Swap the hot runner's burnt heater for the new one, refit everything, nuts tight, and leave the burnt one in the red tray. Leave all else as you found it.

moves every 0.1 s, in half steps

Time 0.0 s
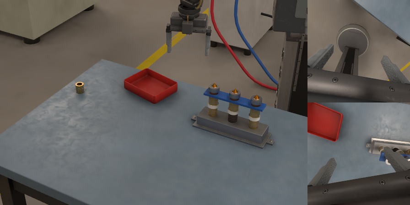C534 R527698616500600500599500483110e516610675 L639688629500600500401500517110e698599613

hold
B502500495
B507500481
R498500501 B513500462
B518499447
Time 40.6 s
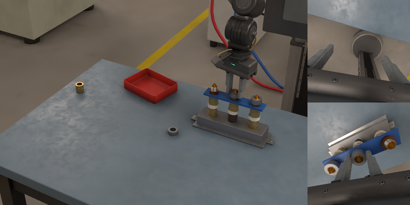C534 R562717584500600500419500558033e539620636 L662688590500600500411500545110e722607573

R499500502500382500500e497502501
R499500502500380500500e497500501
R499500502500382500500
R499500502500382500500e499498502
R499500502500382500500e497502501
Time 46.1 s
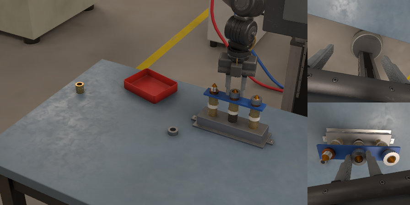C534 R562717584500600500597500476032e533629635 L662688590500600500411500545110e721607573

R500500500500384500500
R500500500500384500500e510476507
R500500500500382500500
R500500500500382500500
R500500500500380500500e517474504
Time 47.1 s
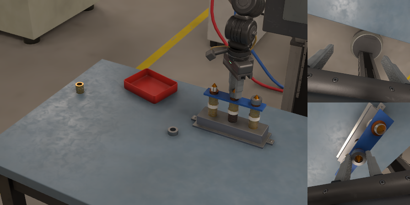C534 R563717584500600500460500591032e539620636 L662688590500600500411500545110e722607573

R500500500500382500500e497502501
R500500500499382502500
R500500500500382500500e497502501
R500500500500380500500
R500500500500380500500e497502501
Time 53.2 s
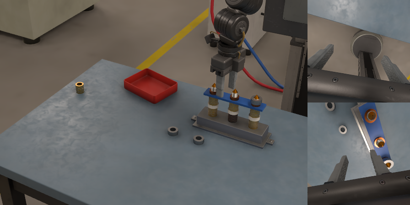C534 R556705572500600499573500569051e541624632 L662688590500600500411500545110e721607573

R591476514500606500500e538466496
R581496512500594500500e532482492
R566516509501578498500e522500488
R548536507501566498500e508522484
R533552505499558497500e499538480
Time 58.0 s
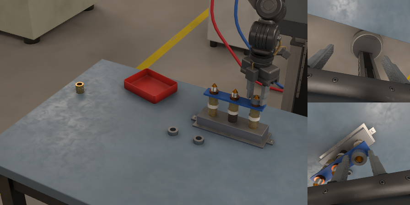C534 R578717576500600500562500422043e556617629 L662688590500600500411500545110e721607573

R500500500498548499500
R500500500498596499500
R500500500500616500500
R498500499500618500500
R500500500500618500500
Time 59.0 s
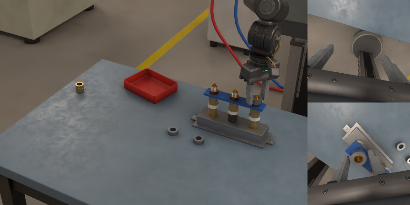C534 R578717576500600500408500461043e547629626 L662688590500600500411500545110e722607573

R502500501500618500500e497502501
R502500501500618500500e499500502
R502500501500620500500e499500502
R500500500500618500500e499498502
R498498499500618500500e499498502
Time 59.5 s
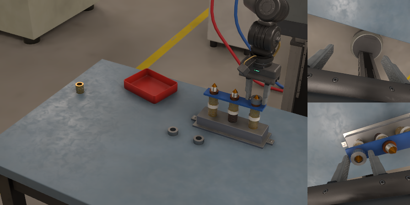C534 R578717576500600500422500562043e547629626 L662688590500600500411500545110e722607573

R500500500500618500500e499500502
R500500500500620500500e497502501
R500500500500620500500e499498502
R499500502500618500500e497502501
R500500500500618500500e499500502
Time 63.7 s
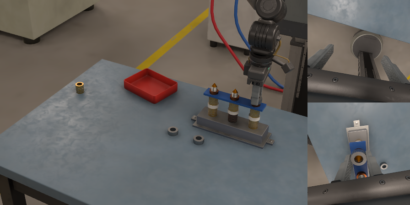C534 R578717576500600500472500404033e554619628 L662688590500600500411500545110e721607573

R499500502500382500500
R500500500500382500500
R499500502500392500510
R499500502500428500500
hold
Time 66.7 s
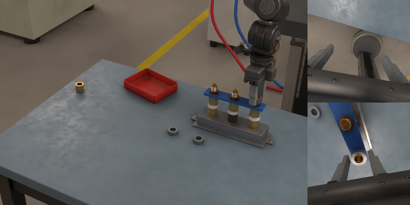C534 R578717576500600500566500575043e547629626 L662688590500600500411500545110e721607573

R500500500500616500500e499500502
R500500500500616500500e501496503
R500498500500618500500e499500502
R500500500500610500484
R500500500500572500500
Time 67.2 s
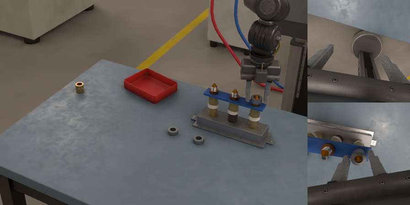C534 R578717576500600500600500491043e547630626 L662688590500600500411500545110e722607573

hold
R500500500498504499500
hold
R500500500500500500493
R500500500500500500504
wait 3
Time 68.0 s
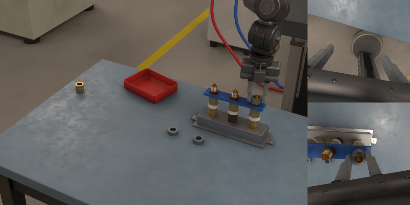C534 R578717575500600500598500478032e546631626 L662688590500600500411500545110e722607573

hold
R500500500500452500500e505484503
R500498500500404500500
R500498500500384500500
R500498500500382500500e515474507
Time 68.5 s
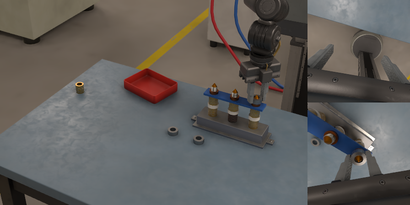C534 R578717575500600499595500532032e547628627 L662688590500600500411500545110e721607573

R500498500500382500500
R500498500500380500500
R500498500500382500500e518472505
R500498500499382502500
R500498500499380502500
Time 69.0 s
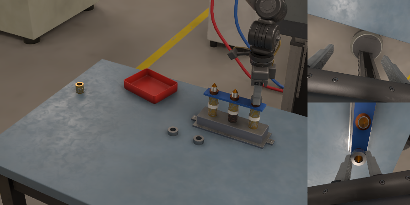C534 R578717576500600500505500600032e552621628 L662688590500600500411500545110e722607573

R500498500499382502500
R500498500499384502500e506494502
R500498500499382502500e500500500
R500498500499382502500e498502499
R500498500499382502500
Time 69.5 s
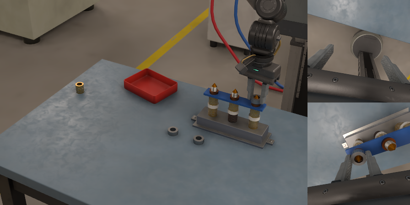C534 R578717576500600500415500552032e554619628 L662688590500600500411500545110e722607573

R500498500499382502500e502498501
R500498500499382502500e497502501
R500498500500380500500e497500501
R500498500500382500500e500498500
R500498500499382502500e499498502
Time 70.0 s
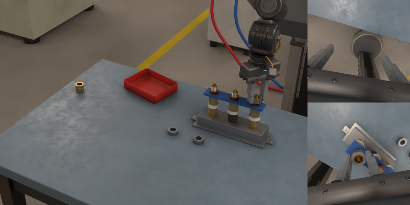C534 R578717576500600500413500450032e554619628 L662688590500600500411500545110e721607573

R500498500500382500500e501498503
R500498500500380500500e499500502
R500498500498380499500
R500498500500380500500e501496503
R500498500500382500500e496504500
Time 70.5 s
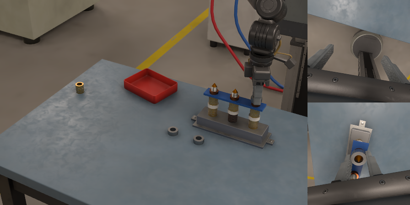C534 R578716576500600500503500400032e554618629 L662688590500600500411500545110e722607573

R500498500500382500500
R500498500500388500500
R502494501500428500500
R502492501
R499494502
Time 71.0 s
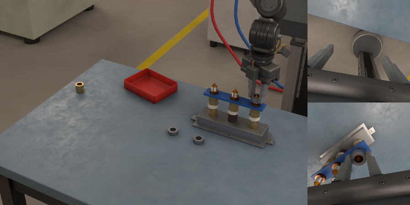C534 R578715576500600500562500422032e556616629 L662688590500600500411500545110e722607573

hold
hold
hold
R500488500
R500474500
R500456500
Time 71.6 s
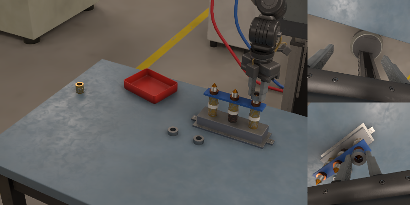C534 R578713575500600500562500422032e556614630 L662688590500600500411500545110e722607573

R500448500500504500500
R493456496500514500500
R484472487500526500500
R469492475500546500500
R453508465500564500500
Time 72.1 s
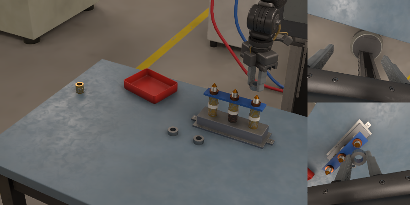C534 R574704573500600500546500411032e557612632 L662688590500600500411500545110e722607573

R443524456500584500500
R438538453499598502500e481570466
R443554456499602502500e479586463
R450568463500604500500
R461580472500606500500
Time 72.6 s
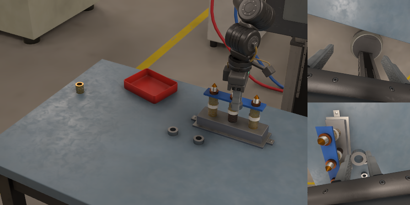C534 R560715562501600500462501408032e553630623 L662688590500600500411500545110e721607573

R473588480499606502500
R483592486499606502500
R489592491499606502500
R496590495500598500500
R499582497500582500500
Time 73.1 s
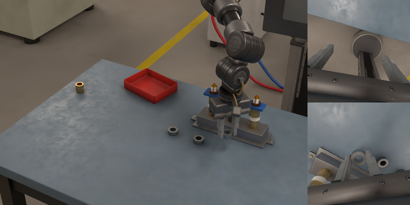C534 R555739558500600500403500477032e551653618 L662688590500600500411500545110e721607573

R500566500499554502500
R500546500499522502500
R499526502498506499500
R499514502
hold
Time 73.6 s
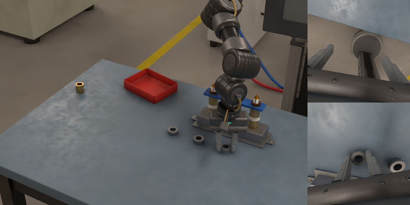C534 R555750558500600500400500503032e551662617 L662688590500600500411500545110e721607573

R501500498500500500517
R501498498
hold
hold
hold
hold
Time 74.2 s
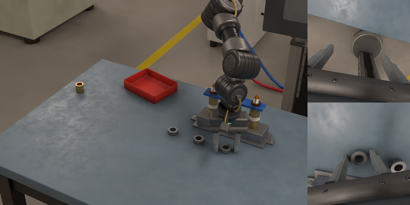C534 R555751558500600500400500503049e552662617 L662688590500600500411500545110e721607573

R499488502
R501474503500496500500
R502452501500488500500
R505432503500478500497
R507410507500466500500
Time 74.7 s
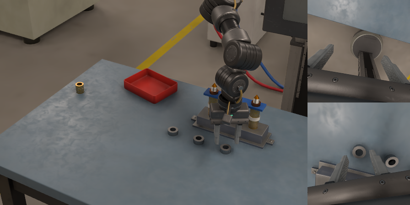C534 R555741558500600499400500494049e550655618 L662688590500600500411500545110e721607573

R514402511502456501500
R521396519502452501500e502410518
R530398524500450500500e501400527
R538402529500450500500e505406529
R544410535501450498500e510416528
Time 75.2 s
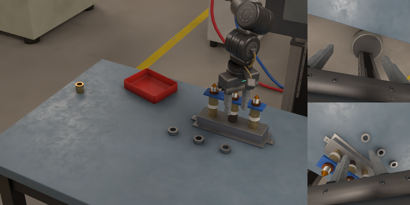C534 R562715563500600499412499453046e550632624 L662688590500600500411500545110e721607573

R547422538501454498500e508430529
R549436539500458500500
R545460534500466500500
R538484529502474501500
R531512522503476499500
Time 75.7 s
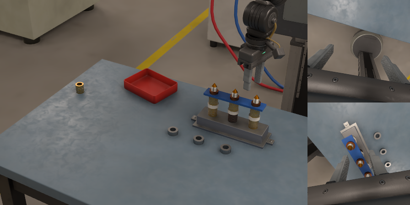C534 R574701573499600499434499425046e551618630 L662688590500600500411500545110e722607573

R524536518501476498500
R516558513501474498500
R511570509500474500500
R505564503500484500500e488544482
R502550501500494500500
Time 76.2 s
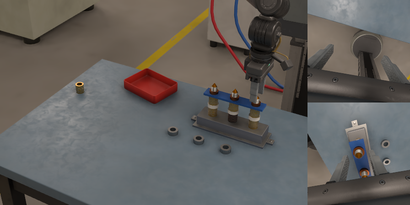C534 R578715576500600500451500413046e549626627 L662688590500600500411500545110e722607573

R500530500
R502516501500500500475
hold
hold
hold
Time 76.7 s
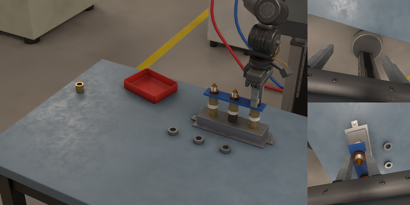C534 R578720576500600500451500413028e548629626 L662688590500600500411500545110e722607573

hold
hold
R500500500500500500493
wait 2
R500488500
R500472500
R500452500
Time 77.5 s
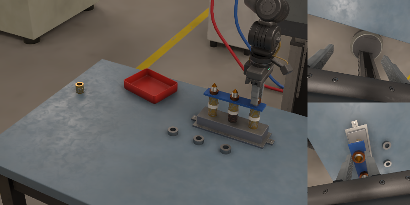C534 R578716576500600500451500413028e548627627 L662688590500600500411500545110e722607573

R500440500
R498442499
R496452495
R489470481
R481490466500498500500
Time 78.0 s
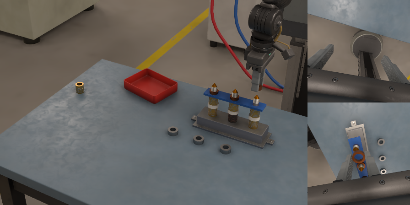C534 R577704574500600500451500413028e551620629 L662688590500600500411500545110e722607573

R473512449
R465528437
R465546437
R467560441
R474578452
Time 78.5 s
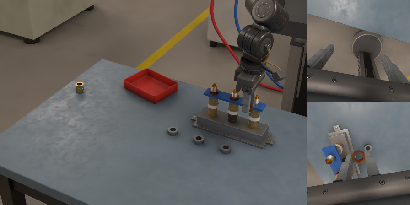C534 R568715558500600500452500412028e560630621 L662688590500600500411500545110e721607573

R479592463
R486602474
R490606482e504586479
R495602492e498582484
R498594499500498500500
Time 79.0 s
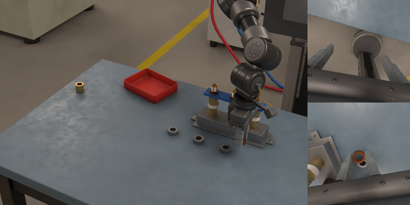C534 R565738553500600500452500412028e563651614 L662688590500600500411500545110e722607573

R500570500
R501548498
R500528500e504528498
R500516500e501520498
Re500510500
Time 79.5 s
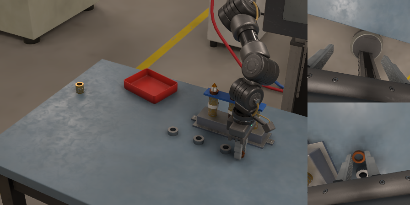C534 R565751552500600500453500412028e565661613 L662688590500600500411500545110e722607573

R499502502500500500516
hold
hold
hold
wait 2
R500488500
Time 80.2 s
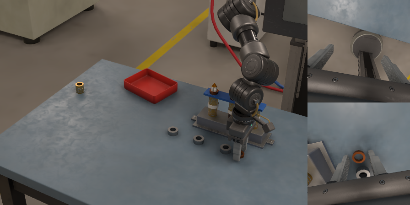C534 R565751553500600500453500412044e564662613 L662688590500600500411500545110e722608573

R500472500
R501452503500500500503
R501434510
R498414518500502500500
R498406529
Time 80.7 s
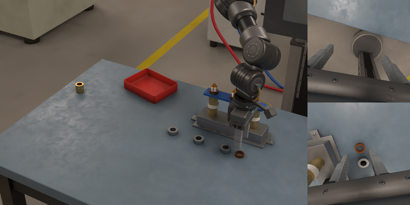C534 R565739554500600500453500412047e560650615 L662688590500600500411500545110e722608573

R496404540
R496404547500500500500
R496406554e451416547
R496412562e453420551
R495422566e460422555
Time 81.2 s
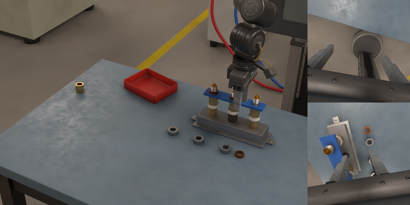C534 R564714565500600499452499412047e548629626 L662688590500600500411500545110e722607573

R494438565e468434553
R495458556503502499500e471452545
R496480550
R498508539
R498530529
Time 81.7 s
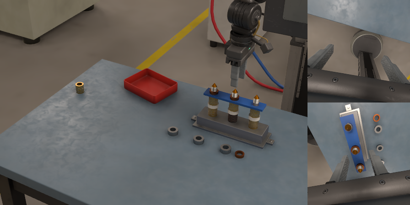C534 R563703581500600499452499413047e539618637 L662688590500600500411500545110e721607573

R499552521
R499566513
R497562508
R499546502
R499530502
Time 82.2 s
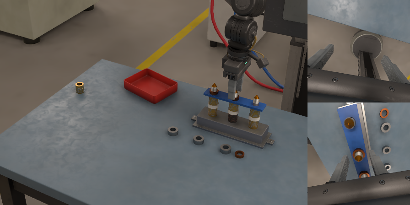C534 R562718584500600500451500413047e535627635 L662688590500600500411500545110e722607573

R502514501
R500506500
hold
R500500500
R500498500498500499475
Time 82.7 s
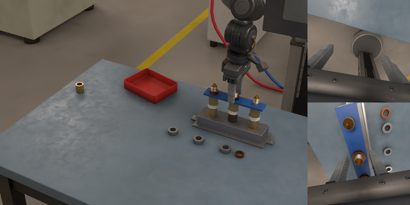C534 R562720584500600500452500413047e534628635 L662688590500600500411500545110e721607573

hold
hold
hold
hold
hold
R500488500500500500492
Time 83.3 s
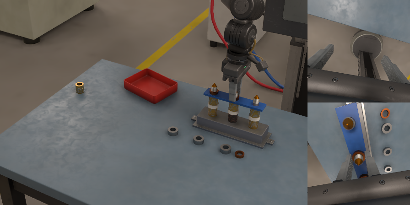C534 R562719584500600499452500413028e534628635 L662688590500600500411500545110e721607573

R502472501
R502454501
R499440502
R498440499
R496452495
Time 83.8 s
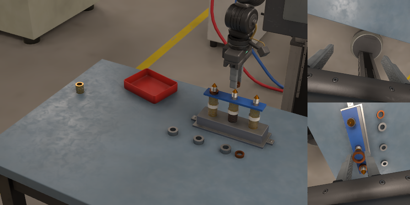C534 R562707584500600499452499413028e535621638 L662688590500600500411500545110e721607573

R486472484502500501500
R475490469
R461512453
R452530445500502500500
R450544444
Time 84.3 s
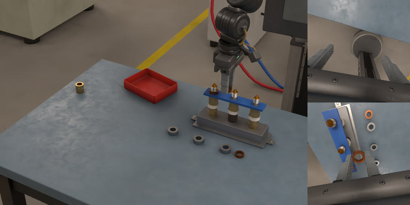C534 R553708574500600500451501413028e540623634 L662688590500600500411500545110e721607573

R454560449
R462578459
R471592467
R481602478
R488604485499502502500
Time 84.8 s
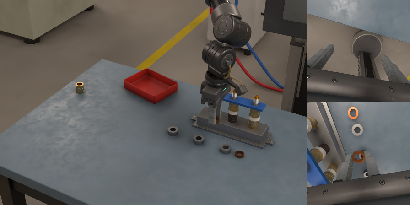C534 R545730564500600500451500413028e543639625 L662688590500600500411500545110e721607573

R494602491e493578486
R498590496
R500570500
R502550501
R499530502
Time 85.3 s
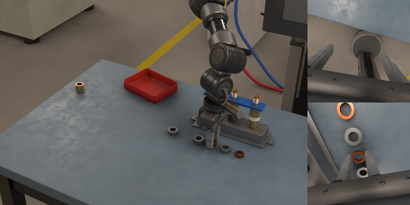C534 R545749564500600500450500413028e543655622 L662688590500600500411500545110e722607573

R500514500
R500504500
R500502500500500500516
hold
hold
